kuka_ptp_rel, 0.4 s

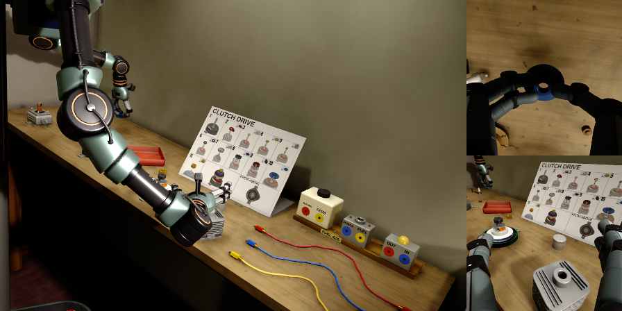R joints -4 32 50 -49 84 135, 406 -321 138, 49 87 -7, 87 -48 14, 126, tips 0 -75 146, 12 74 147, -12 74 147. L joints -9 46 81 41 -66 112, 394 554 78, 14 12 -98, 45 -89 -5, 13, tips 0 16 129, 12 -15 131, -12 -14 131. Torso joints 945. Base. Camera -49 -1214 599, 49 81 -33, 87 -46 17

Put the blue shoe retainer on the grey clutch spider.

L: PTP_REL {A1 -5.99, A2 3.30, A3 9.60, A4 -6.38, A5 4.53, A6 -1.99}
L: GRIP(0.0)
